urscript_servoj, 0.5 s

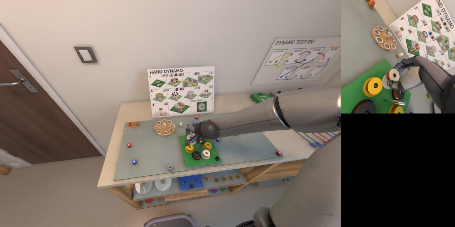R joints 157 26 6 132 52 17 -77, 449 -156 61, 0 0 -100, 99 15 0, 28, tips 13 17 105, 21 58 106, 5 58 105, -9 36 47. Torso joints 666. Base. Camera 132 -13 544, 72 -9 -69, -13 -99 0
servoj([2.7483, 0.4620, 0.1042, 2.2993, 0.8992, 0.3033, -1.3389])
rq_move(165)
set_thumb([0.013, 0.017, 0.105])
set_index([0.021, 0.058, 0.106])
set_middle([0.005, 0.058, 0.105])
set_ring([-0.009, 0.036, 0.047])
set_torso([0.666])
set_base([0.000, 0.000, 0.0000])

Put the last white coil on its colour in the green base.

servoj([2.7398, 0.5045, 0.0750, 2.2958, 0.8597, 0.3107, -1.3546])
rq_move(212)
set_thumb([0.014, 0.027, 0.103])
set_index([0.020, 0.053, 0.105])
set_middle([0.005, 0.055, 0.104])
set_ring([-0.009, 0.035, 0.047])
set_base([0.000, 0.000, 0.0001])
